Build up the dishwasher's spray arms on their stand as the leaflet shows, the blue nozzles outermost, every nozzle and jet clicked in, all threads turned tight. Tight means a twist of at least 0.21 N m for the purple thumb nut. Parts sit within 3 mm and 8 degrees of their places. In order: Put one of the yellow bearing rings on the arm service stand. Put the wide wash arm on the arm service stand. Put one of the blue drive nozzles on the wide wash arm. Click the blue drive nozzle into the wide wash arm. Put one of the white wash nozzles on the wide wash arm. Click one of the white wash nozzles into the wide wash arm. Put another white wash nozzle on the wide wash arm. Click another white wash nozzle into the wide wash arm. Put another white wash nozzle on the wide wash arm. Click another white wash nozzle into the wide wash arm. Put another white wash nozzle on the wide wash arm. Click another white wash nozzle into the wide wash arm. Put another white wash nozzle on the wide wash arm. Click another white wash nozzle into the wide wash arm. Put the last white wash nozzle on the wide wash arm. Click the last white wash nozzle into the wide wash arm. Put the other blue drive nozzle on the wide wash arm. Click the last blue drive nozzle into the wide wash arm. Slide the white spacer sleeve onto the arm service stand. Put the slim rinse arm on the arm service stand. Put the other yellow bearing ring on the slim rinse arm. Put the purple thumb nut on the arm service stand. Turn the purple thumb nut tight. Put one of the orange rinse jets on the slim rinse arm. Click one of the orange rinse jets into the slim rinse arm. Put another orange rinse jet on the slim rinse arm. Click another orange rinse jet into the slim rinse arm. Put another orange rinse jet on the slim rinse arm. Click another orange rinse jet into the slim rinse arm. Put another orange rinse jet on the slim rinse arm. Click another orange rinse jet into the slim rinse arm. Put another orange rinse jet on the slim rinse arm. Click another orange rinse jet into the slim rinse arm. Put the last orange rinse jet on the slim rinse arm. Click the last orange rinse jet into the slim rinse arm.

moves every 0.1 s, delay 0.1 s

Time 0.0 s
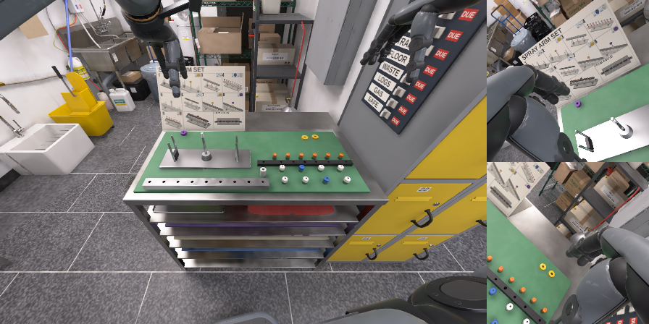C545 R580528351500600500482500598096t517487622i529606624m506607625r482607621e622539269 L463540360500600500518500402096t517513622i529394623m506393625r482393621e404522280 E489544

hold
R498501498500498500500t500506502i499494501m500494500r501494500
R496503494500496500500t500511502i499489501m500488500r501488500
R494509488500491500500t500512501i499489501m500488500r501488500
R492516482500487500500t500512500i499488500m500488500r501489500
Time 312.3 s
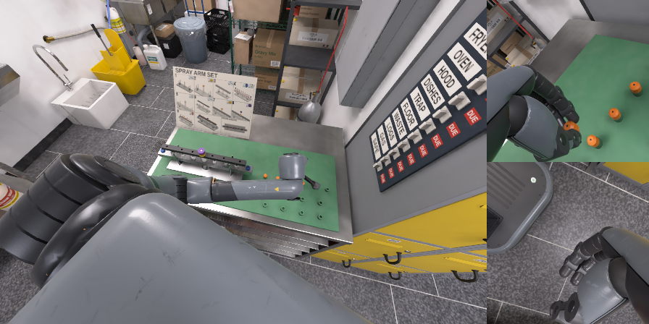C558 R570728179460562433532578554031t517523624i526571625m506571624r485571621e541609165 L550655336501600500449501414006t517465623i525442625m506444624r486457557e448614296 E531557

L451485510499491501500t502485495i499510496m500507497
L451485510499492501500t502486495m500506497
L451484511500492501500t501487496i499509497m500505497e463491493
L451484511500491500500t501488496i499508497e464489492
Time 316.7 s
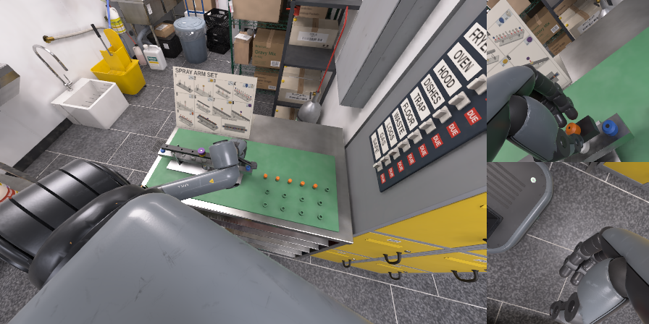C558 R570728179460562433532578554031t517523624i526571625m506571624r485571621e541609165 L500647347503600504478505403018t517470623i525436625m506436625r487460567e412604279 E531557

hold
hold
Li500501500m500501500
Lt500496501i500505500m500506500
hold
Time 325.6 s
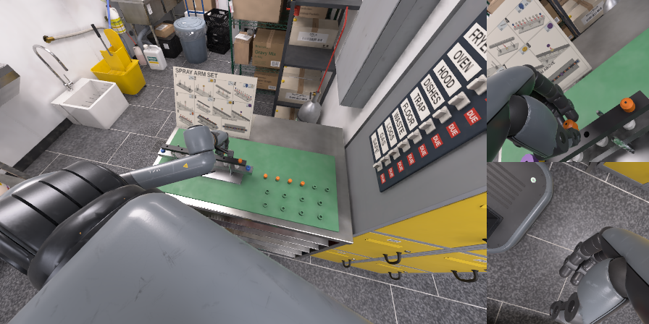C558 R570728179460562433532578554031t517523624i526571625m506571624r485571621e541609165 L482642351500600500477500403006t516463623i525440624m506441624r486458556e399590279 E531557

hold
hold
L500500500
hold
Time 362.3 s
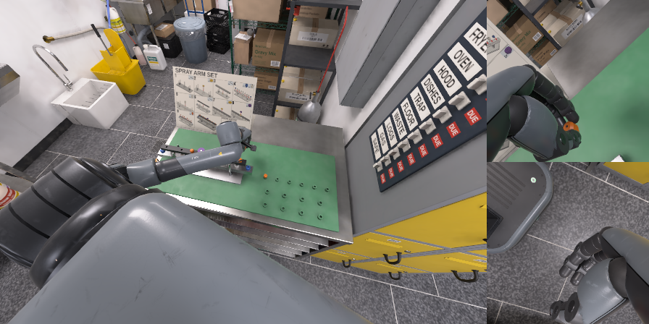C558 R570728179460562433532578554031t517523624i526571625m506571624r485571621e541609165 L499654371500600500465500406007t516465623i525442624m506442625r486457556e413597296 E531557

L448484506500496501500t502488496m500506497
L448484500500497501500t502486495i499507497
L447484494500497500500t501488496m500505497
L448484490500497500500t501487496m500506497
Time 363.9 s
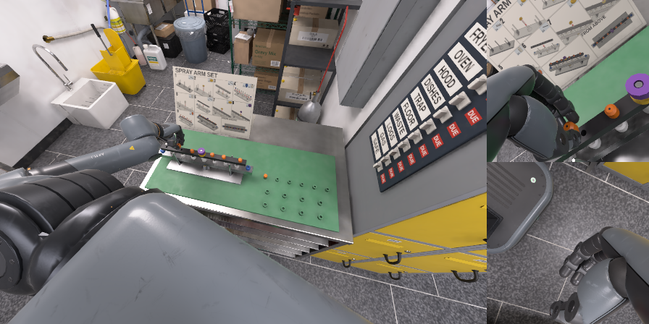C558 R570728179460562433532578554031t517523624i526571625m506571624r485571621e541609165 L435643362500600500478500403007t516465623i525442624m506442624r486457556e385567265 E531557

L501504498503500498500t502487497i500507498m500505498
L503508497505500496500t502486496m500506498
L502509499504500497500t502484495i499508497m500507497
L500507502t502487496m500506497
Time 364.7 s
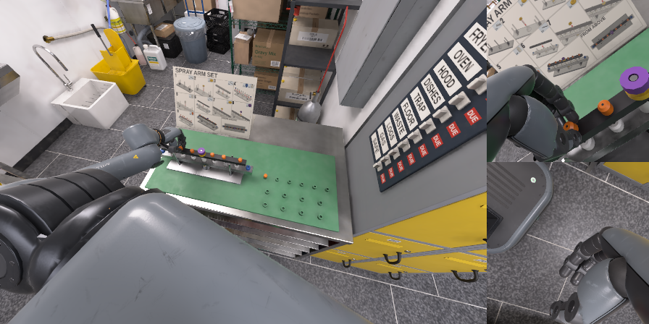C558 R570728179460562433532578554031t517523624i526571625m506571624r485571621e541609165 L436649362504600505478506403007t517465623i525442624m506442624r486457556e387574261 E531557

hold
Lt501494498i500503499m500503499
Lt500501500i500501500m500501500
Li500499500m500499500
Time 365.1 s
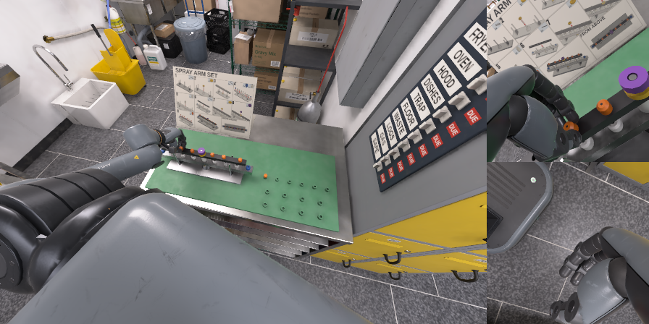C558 R570728179460562433532578554031t517523624i526571625m506571624r485571621e541609165 L436648362504600505478506403008t517466623i525441624m506441625r486457556e387574261 E531557

Lt500501500i500498500m500498500
Lt500502500i500498500m500497500
Lt500503500i500497500m500497500
hold
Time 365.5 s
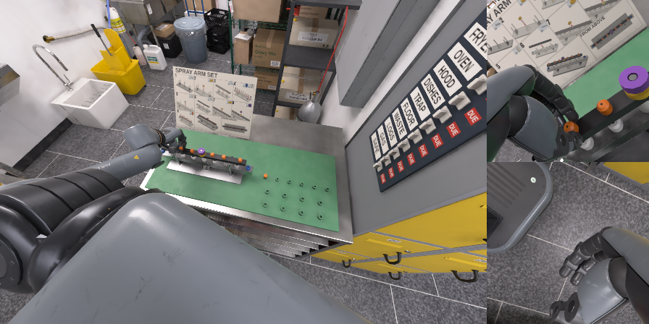C558 R570728179460562433532578554031t517523624i526571625m506571624r485571621e541609165 L436649362504600505478506403013t516468623i525439624m506439625r486457556e387574261 E531557

Li500498500m500498500r500501504
Lm500498500r500502506
Li500499500r500502507
Lt500501500i500499500r500501505
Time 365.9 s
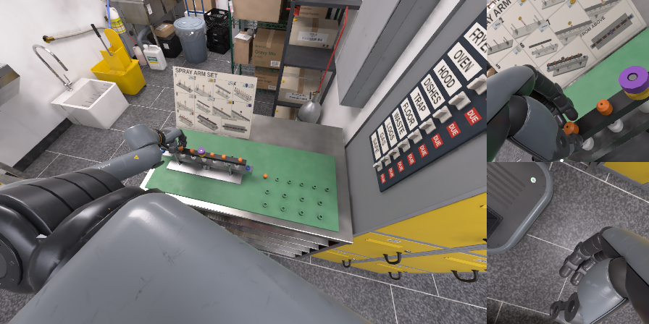C558 R570728179460562433532578554031t517523624i526571625m506571624r485571621e541609165 L436649362504600505478506403017t516470623i525437624m506436625r487459561e387573261 E531557

Lr500500504
hold
Lr500500502
L500497500
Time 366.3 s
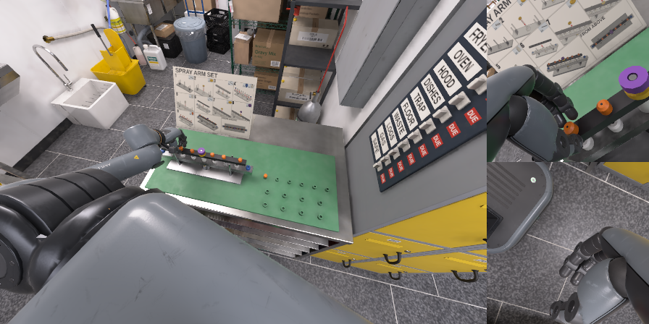C558 R570728179460562433532578554031t517523624i526571625m506571624r485571621e541609165 L436649362504600505478506403018t516471623i525436624m506436625r487460566e387573261 E531557

L499494500
L499494500
hold
hold
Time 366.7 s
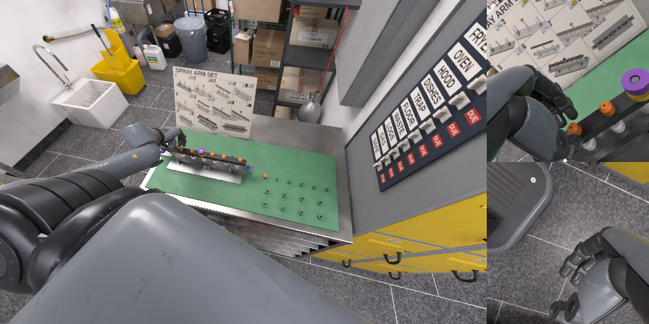C558 R570728179460562433532578554031t517523624i526571625m506571624r485571621e541609165 L436647362504600505478506403018t516471623i525436624m506436625r487460567e387572261 E531557

hold
Lt500496500i500504500m500505500
hold
Li500505500m500505500
Lt500497501i500505500m500506500
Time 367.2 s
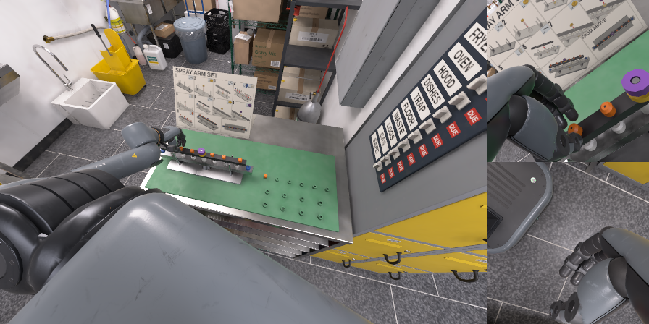C558 R570728179460562433532578554031t517523624i526571625m506571624r485571621e541609165 L436647362504600505478506403011t516467623i525439625m506440625r487460567e387572261 E531557

Lt500497501i500505500m500505500
Lt500496500i500505500m500506500
L500500500t501494498i500503499m500503498
L500500500t501492498m500503498r500500499
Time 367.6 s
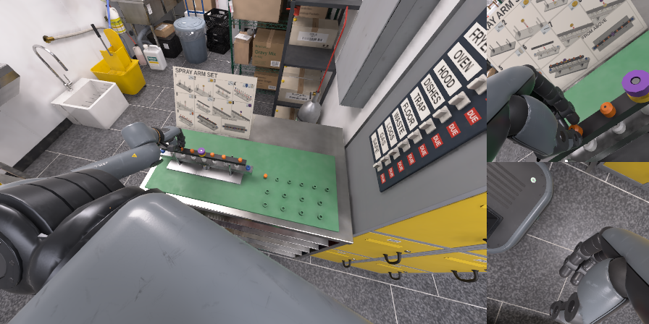C558 R570728179460562433532578554031t517523624i526571625m506571624r485571621e541609165 L436646362504600505478506403005t516466624i524444625m506445626r487460567e387572261 E531557

Lt501491498i500504499m500505498r500500498
L500501500r500500497
L500504500t500494498
L500508500
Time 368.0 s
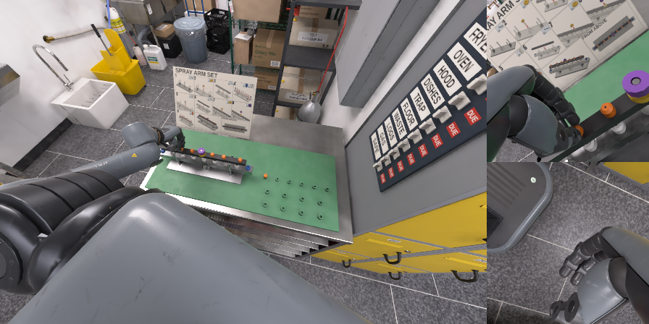C558 R570728179460562433532578554031t517523624i526571625m506571624r485571621e541609165 L436646362504600505478506403001t517463624i524445625m506445625r487460564e387572261 E531557

L500512499
L499516499
L500516499t501493498
L500516499498500500500
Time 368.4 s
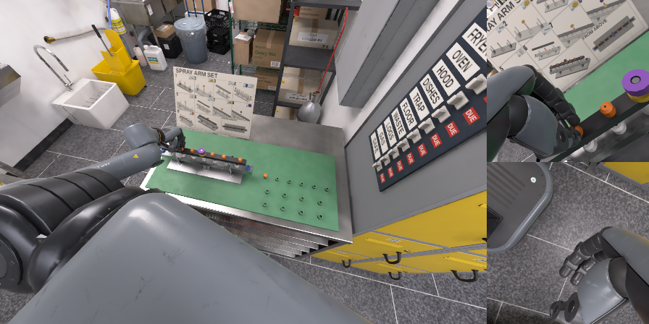C557 R570729180460562433532578554031t517523624i526571625m506571624r485571621e541609167 L436647364503600507477508403001t516464623i524446625m506446625r487460564e387574263 E531557

hold
hold
L500505499t500496499i500501499m500502499
L500495500t500499500i500499500m500500501
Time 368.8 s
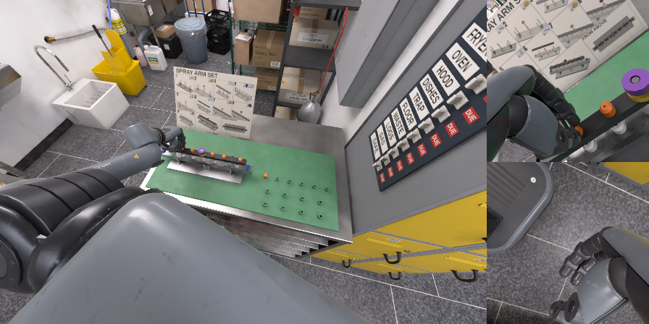C557 R570729180460562433532578554031t517523624i526571625m506571624r485571621e541609166 L436647363503600506477507403002t517463623i524445625m506445625r487460564e387573262 E531557

R500499501 L501488500t500502500m500500499
L504482499t500503500i500499500m500498499
L512483495500501500500t500506500i501494500m500493499r500500501
R500500499 L523487493t500511500i501488500m500488500r500500502
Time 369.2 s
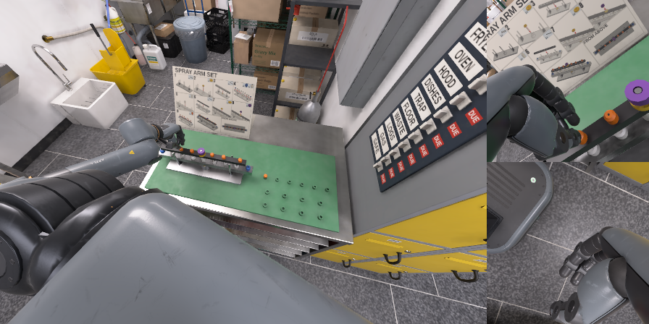C558 R570728179460562433532578554031t517523624i526571625m506571624r485571621e541609165 L438641362504600505477506403006t516466623i524443624m506443624r487460564e386570261 E531557

L535493493499502500500t500515500i501484500m500484500e503507510
L545500492499503501500t500510500r500500502e505513515
L550503491499504501500
L551503489499503500500
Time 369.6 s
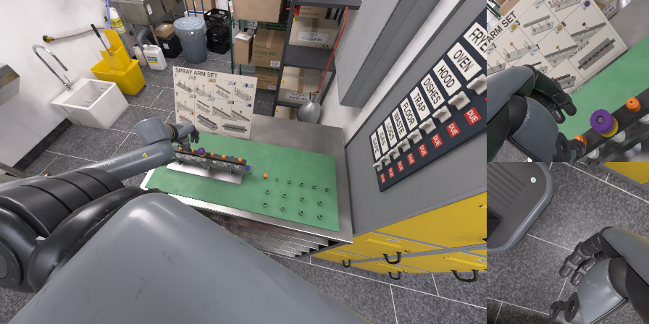C558 R570728179460562433532578554031t517523624i526571625m506571624r485571621e541609165 L456640358503600504473504404035t516479623i526428625m506428624r487460566e388575267 E531557

L552502488500503500500
L551502488500503501500
L551502489499503500500
L551503490499504500500
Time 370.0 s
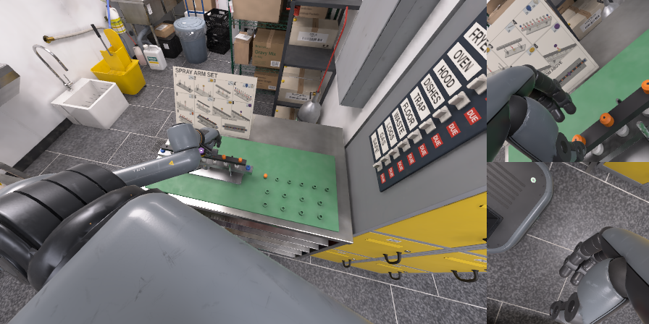C558 R570728179460562433532578554031t517523624i526571625m506571624r485571621e541609165 L479641353502600503469504405036t516479623i526427625m506427624r487460566e396587276 E531557

L551503490499504500500e526524526
L551503490499503500500e529524526
L551502489499503500500
L551503489499503500500
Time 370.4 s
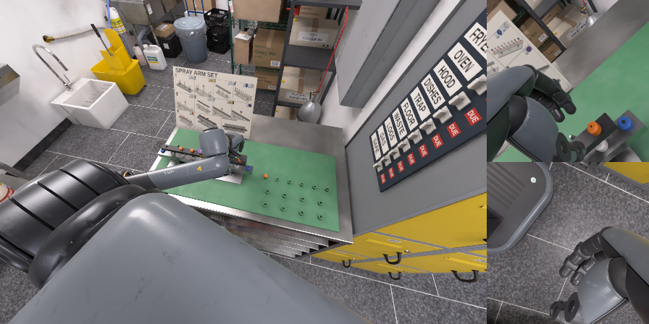C558 R570728179460562433532578554031t517523624i526571625m506571624r485571621e541609165 L501642348501600502464502407036t516479623i526427625m506427624r487460566e409598287 E531557

L551505489499503501500
L550509489499503500500
L543520491499503500500
L535531493500503500500
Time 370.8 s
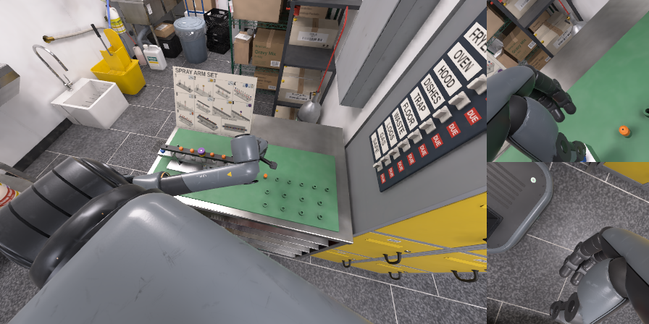C558 R570728179460562433532578554031t517523624i526571625m506571624r485571621e540609165 L522647343500600500460500408036t516479623i526427625m506427624r487460566e425608293 E531557

L522539495e518509499
L510542497e509505496
L503534499
L499523500
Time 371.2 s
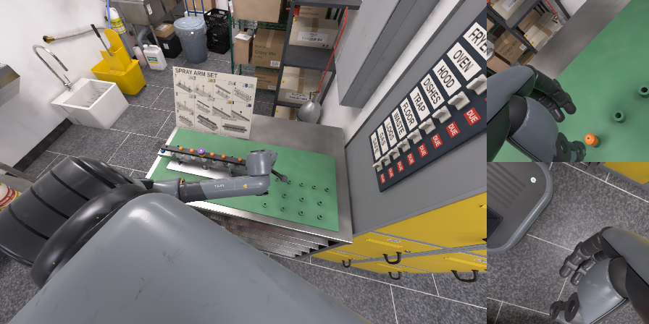C558 R570728179460562433532578554031t517523624i526571625m506571624r485571621e541609165 L529663342500600501459500409036t516479623i526427625m506427624r487460566e432611292 E531557

L499512500
hold
hold
hold
L499507501t500495500i500505500m500505500
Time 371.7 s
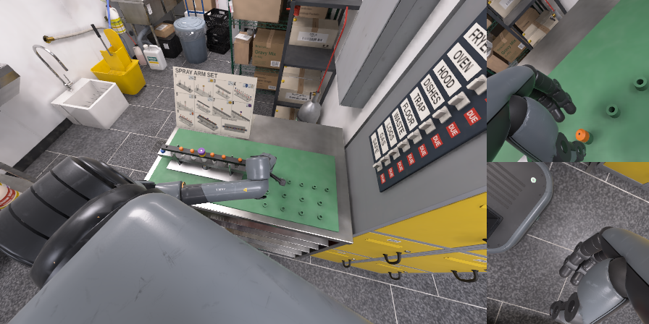C558 R570728179460562433532578554031t517523624i526571625m506571624r485571621e541609165 L529666342500600501459501409036t516479623i526427625m506427624r487460566e432611291 E531557

L498515501t500489500i499511500m500511500
L499518500t500488500i499511500m500511500
L500517500t500489500i499510500m500510500
L500510500t501494499i500503499m500503499
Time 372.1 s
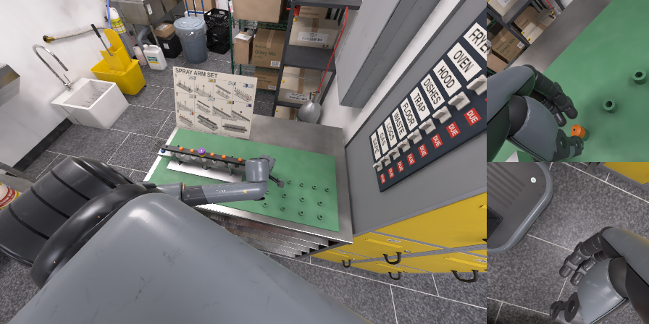C558 R570728179460562433532578554031t517523624i526571625m506571624r485571621e541609165 L528672342500600501459501409015t516469623i525438625m506438624r487460566e433612290 E531557

Lt500502500i500502500m500501500
L499501500t501496498i500504499m500502499
Lt502484495i499510497m500508497r500500498
L500500500t504472489i499514494m500513494r500500497
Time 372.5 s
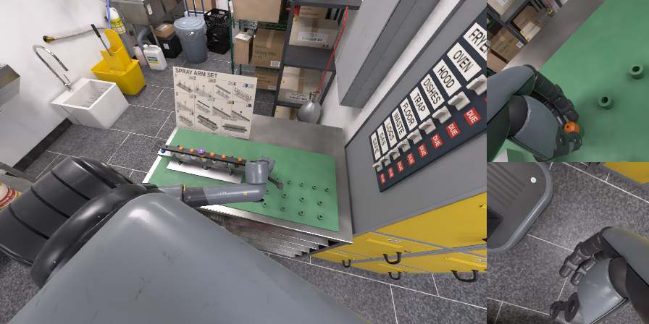C558 R570728179460562433532578554031t517523624i526571625m506571624r485571621e541609165 L528674342500600501459501409009t517466623i525441625m506441624r487460566e433612290 E531557

Lt504471488i499516494m500513494
Lt503473488r500500497
Lt503477490i499514495m500511495r500500497
Lt502485495i499510497m500507497
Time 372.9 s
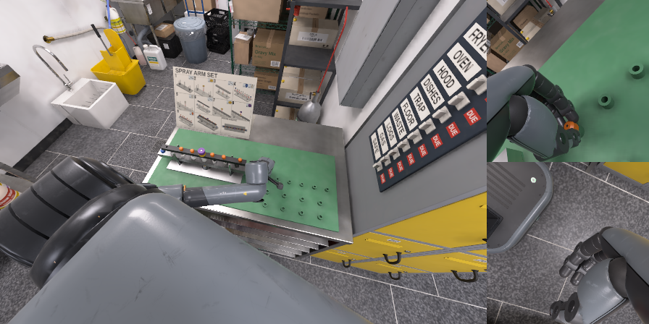C558 R570728179460562433532578554031t517523624i526571625m506571624r485571621e541609165 L528674342500600501459501409006t516464623i525441625m506442624r487460563e433612290 E531557

L500499500t502488496i499509497m500506497r500500497
L500492500t502489497i499508497m500505498
L500483501t501491497i499507497r500499497
L499470501t501491497m500504498
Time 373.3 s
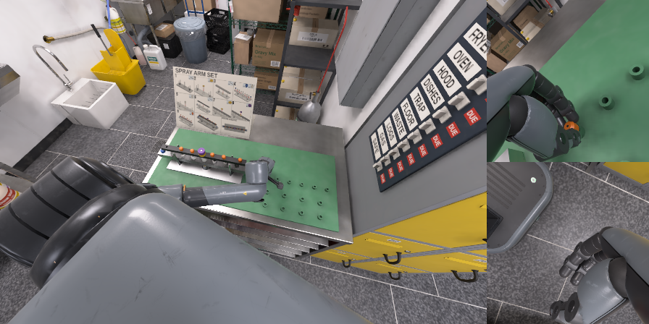C558 R570728179460562433532578554031t517523624i526571625m506571624r485571621e541609165 L528671342500600501459501409007t517465623i525441625m506442624r487460559e432612290 E531557

L497459502t501491497i500505498m500503499r500499498e492493510
L490455506t501489496i500506498m500504498r500499499
R500500500 L482457512499499500500t502485495i499508497m500506497r500499499
L471467520499498500500t502483494i499510497m500507497r500499499
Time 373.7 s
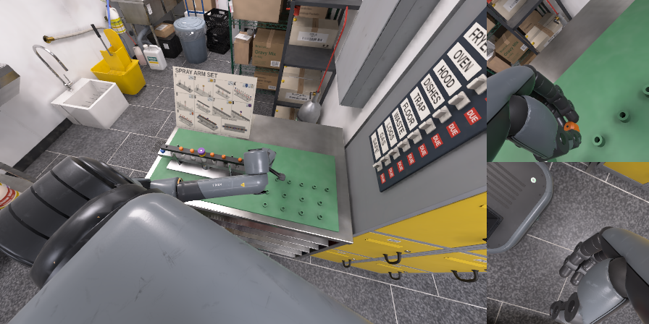C558 R570728179460562433532578554031t517523624i526571625m506571624r485571621e541609165 L525654344501600501459501409007t517465623i525441624m506442624r487458557e427608294 E531557

L462478526500498501500t502481493i499511496m500508496
L457488529500498501500t502484494i499510497m500507497
L456494529500497500500t502482493i499511496m500508496e472479500
L456496529500497500500
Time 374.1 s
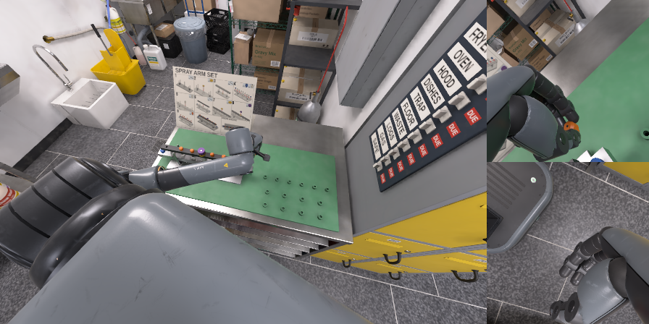C558 R570728179460562433532578554031t517523624i526571625m506571624r485571621e541609165 L509646355500600500462500408006t516464623i525441625m506442624r486457556e415600294 E531557

L455496528500497500500
L453497525500497501500t502483494m500508497
L451497521500497501500i499510496
L450496517500497500500
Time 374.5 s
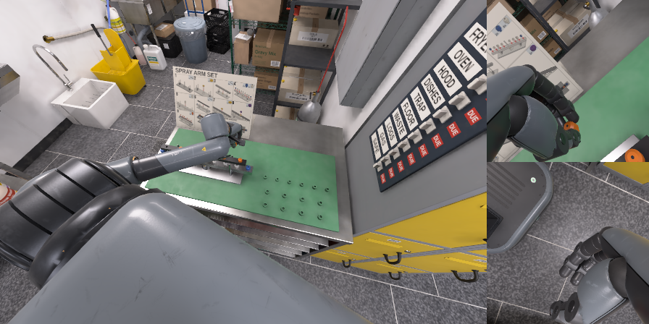C558 R570728179460562433532578554031t517523624i526571625m506571624r485571621e541609165 L489644367500600500466500406006t516464623i525441625m506442624r486457556e404591291 E531557

L449496513500497500500t502485495m500507497
L449496509i499509497
L448496505500497500500t502485495e477472481
L448496500500497500500t502486495m500506497
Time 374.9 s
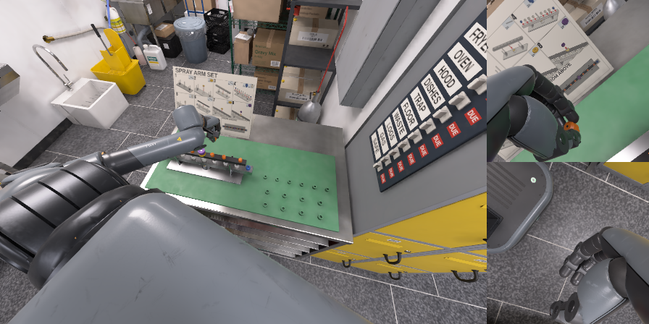C558 R570728179460562433532578554031t517523624i526571625m506571624r485571621e541609165 L467642372500600500469500405006t516465623i525441624m506442624r486457556e394580284 E531557

L448496497500497501500
L448497494500497501500
L448497492
L448497491500498500500
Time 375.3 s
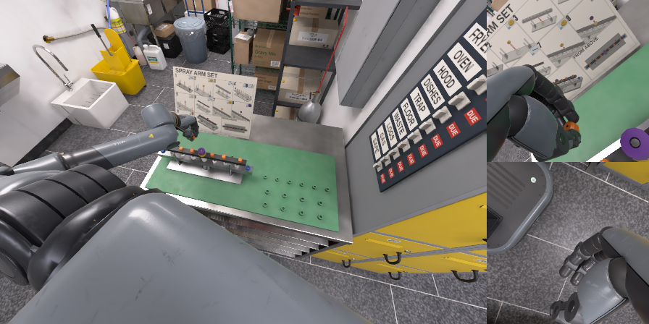C558 R570728179460562433532578554031t517523624i526571625m506571624r485571621e541609165 L443641370500600500474500404006t516465623i525441625m506442624r486457556e387570273 E531557

L449497492500497500500
L455499493500497501500
L464501494500498501500
L477506496
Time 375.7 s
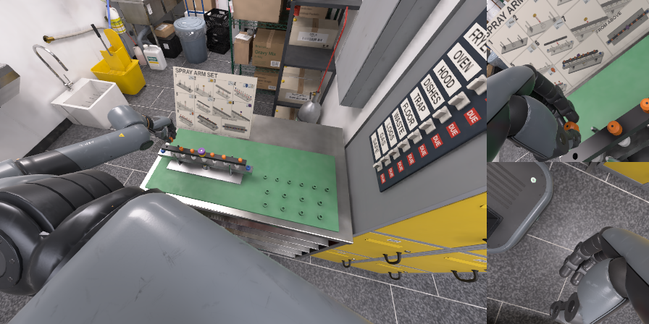C558 R570728179460562433532578554031t517523624i526571625m506571624r485571621e541609166 L423640367500600500477500403006t516465623i525441625m506442624r486457556e384562264 E531557

L489511498t501491497i500506498m500504498
L496508500
L499503500t501490497
Lt502489497i499507498
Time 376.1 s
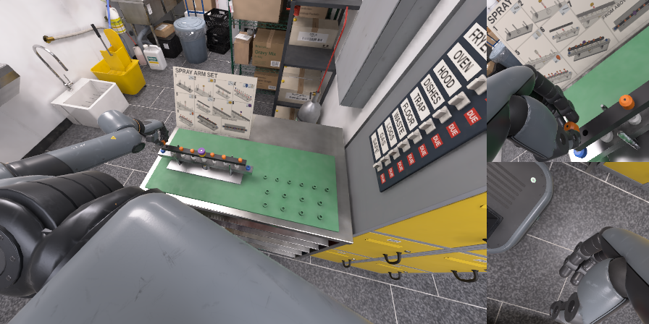C558 R570728179460562433532578554031t517523624i526571625m506571624r485571621e541609165 L418643366500600500478500403007t516465623i525441625m506442624r486457556e384563264 E531557

Lt502488496m500505498
hold
hold
L503503498502500498500t501490497
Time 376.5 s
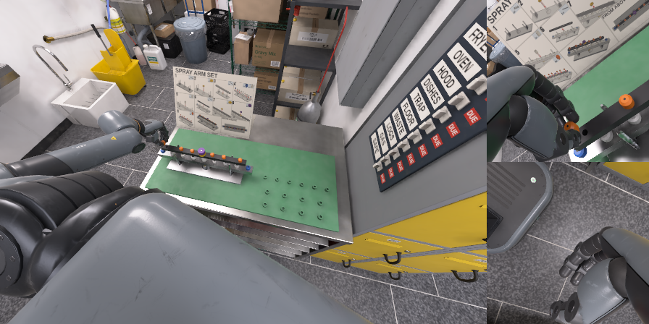C558 R570728179460562433532578554031t517523624i526571625m506571624r485571621e541609165 L418643366500600500478500403007t517465623i525441625m506442624r486457556e384563264 E531557

L505507496504500496500
L503508498
L500507502
L499508502
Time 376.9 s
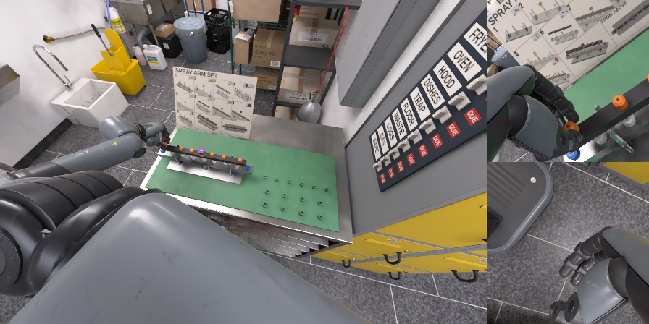C558 R570728179460562433532578554031t517523624i526571625m506571624r485571621e541609166 L419646366503600504478505403007t517465623i525441625m506442624r486457556e385567262 E531557

L499508501
L500505500t501490497m500504498
hold
hold
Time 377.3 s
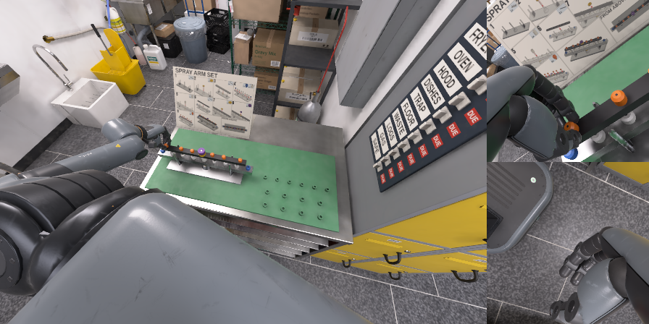C558 R570728179460562433532578554031t517523624i526571625m506571624r485571621e541609165 L419649366503600504478504403007t516465623i525441625m506442624r486457556e386568261 E531557

Lt501493498i500505498m500503499
Lt500498499i500502499m500501499
Lt500501500i500499500m500499500
Lt500501500i500499500
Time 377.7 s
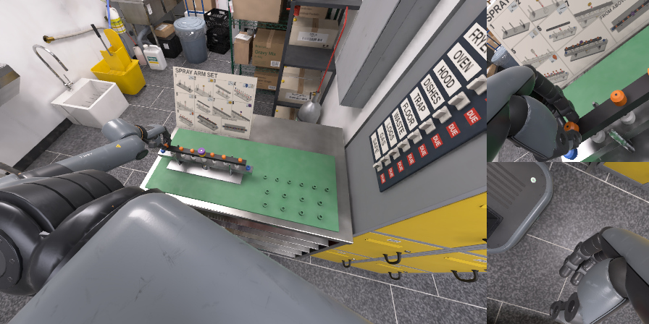C558 R570728179460562433532578554031t517523624i526571625m506571624r485571621e541609165 L419648366503600504478504403008t516466623i525441625m506442624r486457556e386568262 E531557

Lt500501500i500498500m500498500
Lt500502500i500497500m500497500
Lt500503500i500497500m500497500
hold
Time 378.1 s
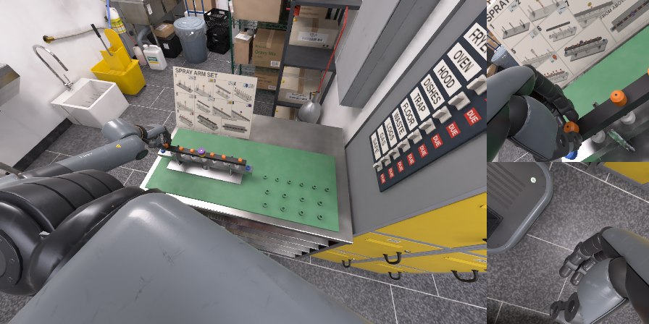C558 R570728179460562433532578554031t517523624i526571625m506571624r485571621e541609165 L419648366503600504478504403013t516468623i525438625m506439624r486457556e386568262 E531557

Li500498500m500498500r500502504
Lr500501505
Lm500499501r500501505
Lm500499501r500501506
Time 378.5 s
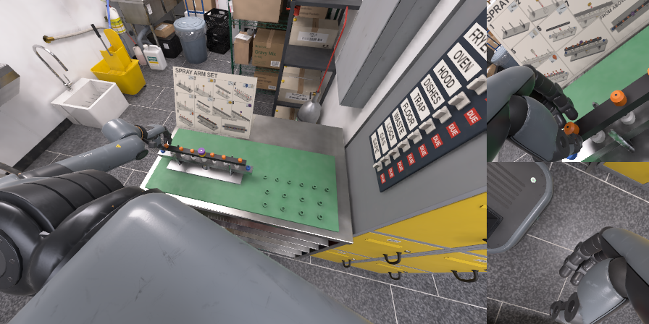C558 R570728179460562433532578554031t517523624i526571625m506571624r485571621e541609165 L419648366503600504478504403017t516470623i525436625m506437624r487459560e386568262 E531557

L500499500r500501505
L500496500
L500493500r500500502
L500494500
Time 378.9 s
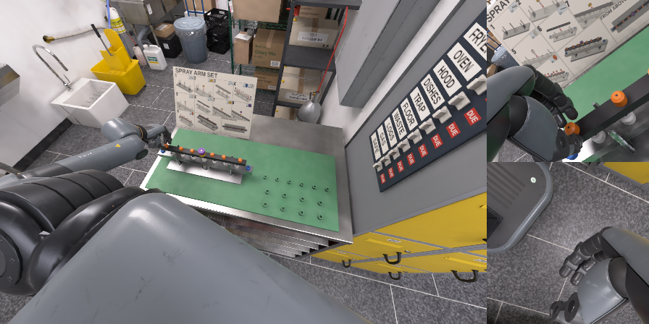C558 R570728179460562433532578554031t517523624i526571625m506571624r485571621e541609165 L419647366503600504478505403018t516470623i525436625m506436625r487460566e385567261 E531557

hold
hold
hold
Lt501496501i500505500m500505500
hold
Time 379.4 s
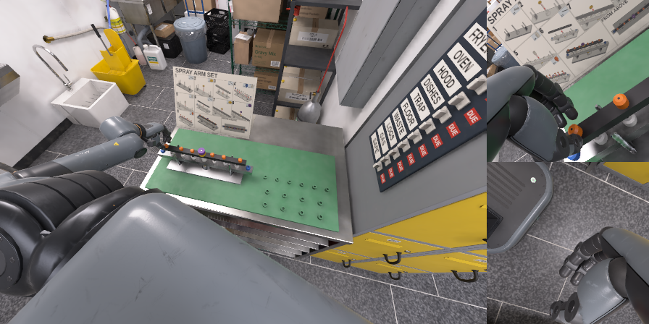C558 R570728179460562433532578554031t517523624i526571625m506571624r485571621e541609165 L419646366503600504478504403016t516470623i525437625m506437625r487460567e385567261 E531557

Lt501496500i499506500m500505500
Lt500494500i499506500m500505500
Li499506500m500505500
Lt500495500i499506500m500506500
